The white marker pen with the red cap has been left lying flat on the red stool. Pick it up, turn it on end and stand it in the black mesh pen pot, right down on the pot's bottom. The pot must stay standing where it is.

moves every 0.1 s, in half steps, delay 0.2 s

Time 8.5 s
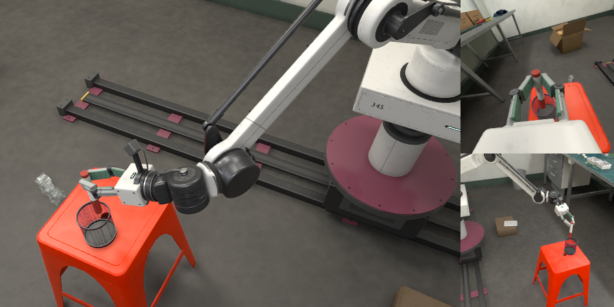C549 R428689391408527527530507595016e572605434

R493502494
hold
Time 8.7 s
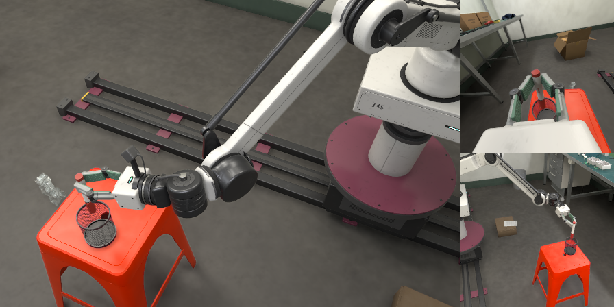C549 R426689390405522524525502597016e570608434

hold
hold
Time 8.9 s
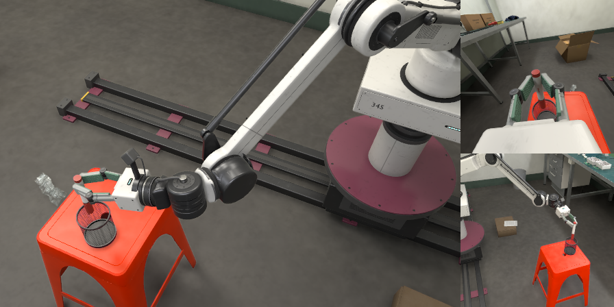C549 R426690389405520523524500597016e570610434

R500522500499500498500
R501548498
R501580498
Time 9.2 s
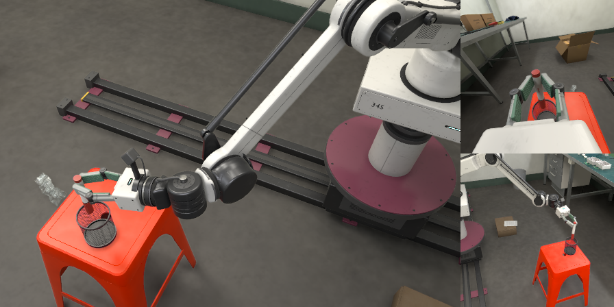C549 R425690389405520523523500597016e570610434

R501598498
R501602498
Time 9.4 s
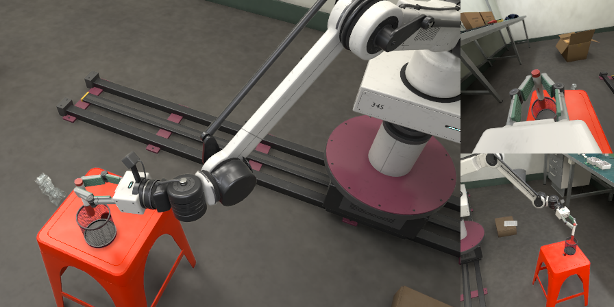C549 R425694389405521523523500597016e569612433

R500594500
R500576500
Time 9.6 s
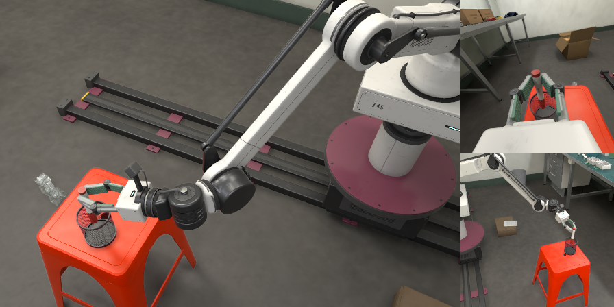C549 R425703389405521523523500597016e568617432

R500556500
R500536500
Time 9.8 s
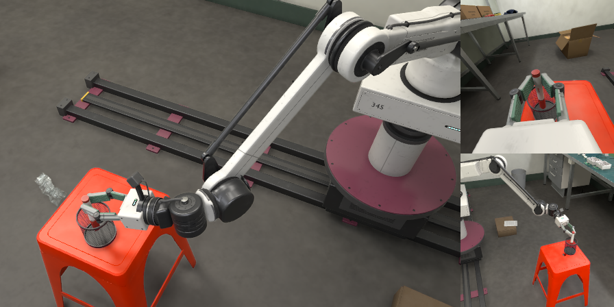C549 R426711389405521523523500597016e566624431

R502524501
hold
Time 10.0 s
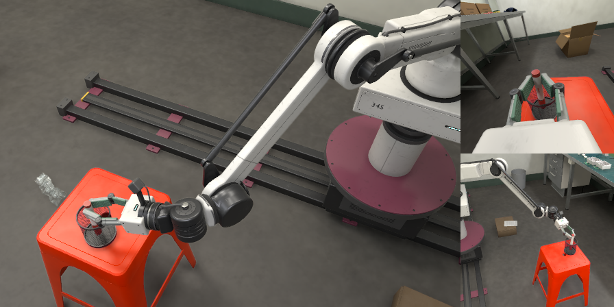C549 R425715389405521523523500597016e565628431

hold
hold
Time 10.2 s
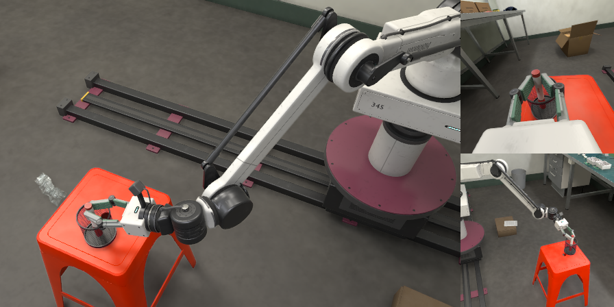C549 R426717389405521523523501597016e565630430

hold
R500502500
hold
R500504500
R500506500
R500500500
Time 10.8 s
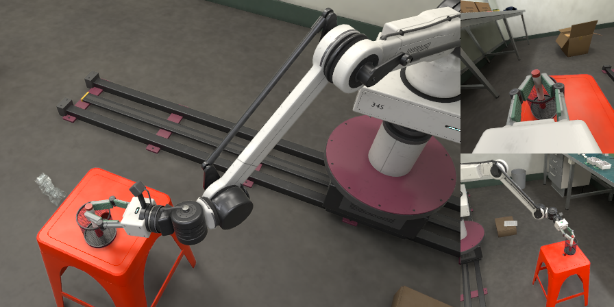C549 R426717389405521523523500597016e565631430

hold
hold
hold
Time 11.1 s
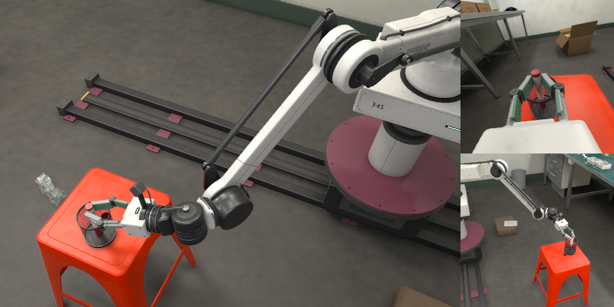C549 R426717389405521523523501597016e565631430

hold
hold
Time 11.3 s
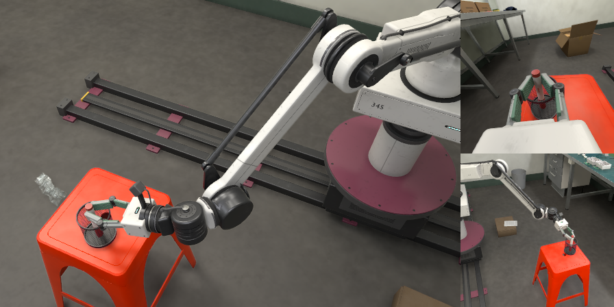C549 R426717389405521523523501597016e565631430

R498500500500500500522
hold
hold
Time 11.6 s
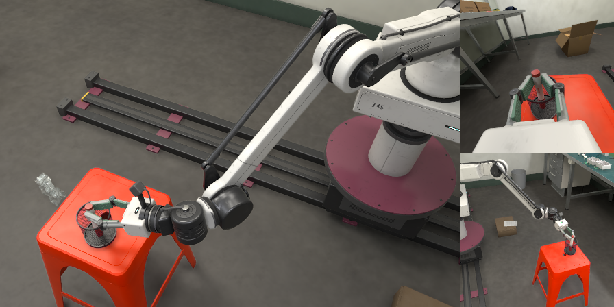C549 R426717389405521523523501597016e565631430

R500500500
hold
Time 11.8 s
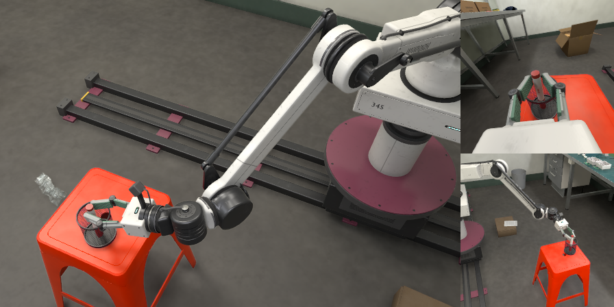C549 R425717389405521523523501597029e565631430

hold
R504494499
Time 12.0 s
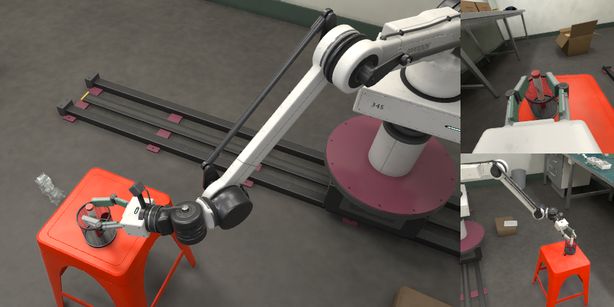C549 R425717389405521523523501597039e565631430

R513482497
R527466492500500500532
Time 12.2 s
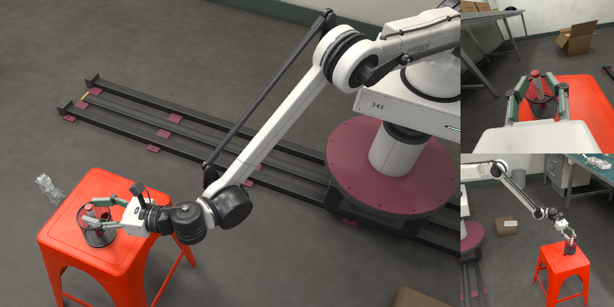C549 R426717389405521523523501597039e565631430

R542450490
R555438487
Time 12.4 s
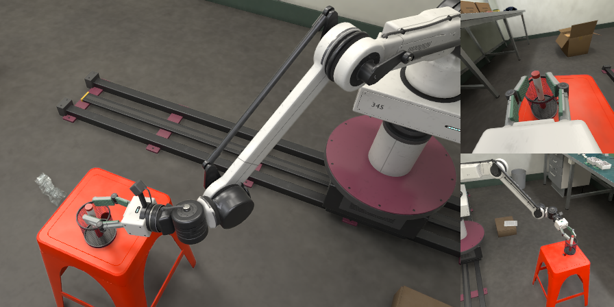C549 R427716389405521523523501597039e565630430

R564434485
R562438485
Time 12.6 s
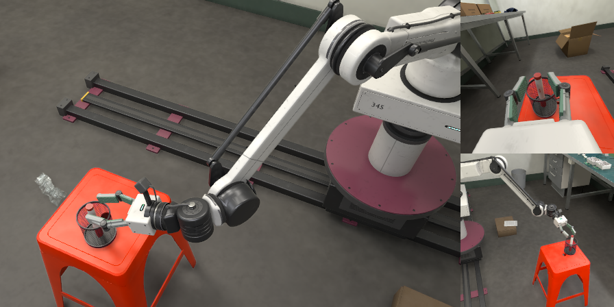C549 R430711388405521523523501597052e567625430

R553450487
R537466491
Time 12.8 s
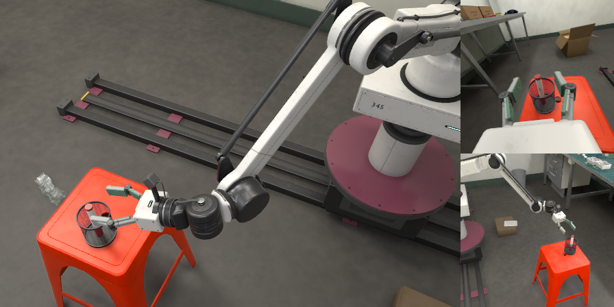C549 R436706387405521523523501597071e570618429

R521482497
hold
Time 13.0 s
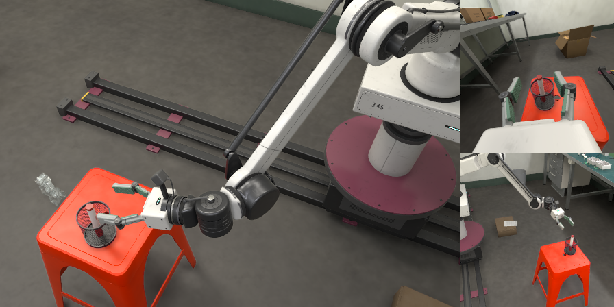C549 R440701386405521523523501597071e573612429

R502498499
hold
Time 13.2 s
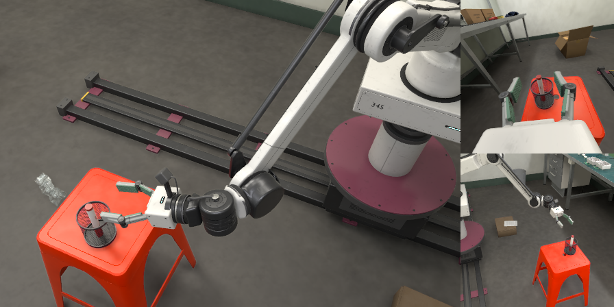C549 R442700385405521523523501597071e574609428

hold
hold
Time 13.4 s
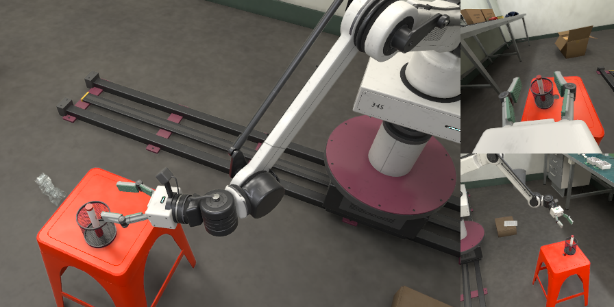C549 R442700385405521523523501597071e574609428

hold
hold
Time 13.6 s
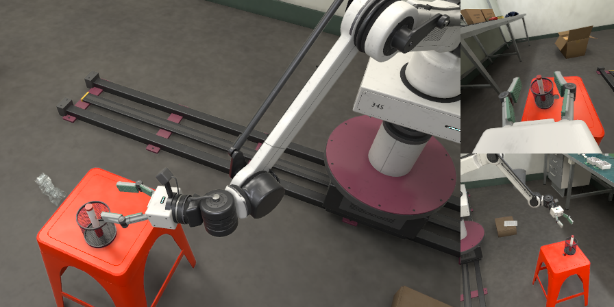C549 R442700385405521523523501597071e574609428

hold
hold
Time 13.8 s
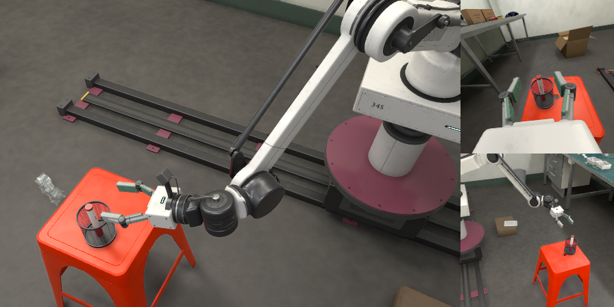C549 R442700385405521523523501597071e574609428

hold
hold
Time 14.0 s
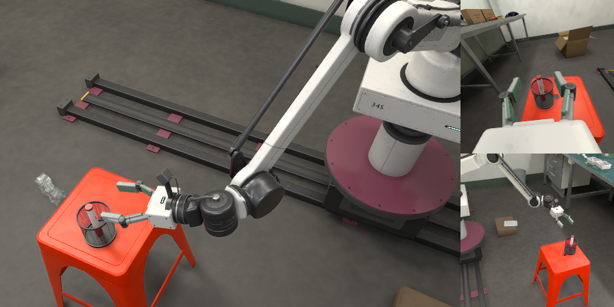C549 R442700385405521523523501597071e574609428

done
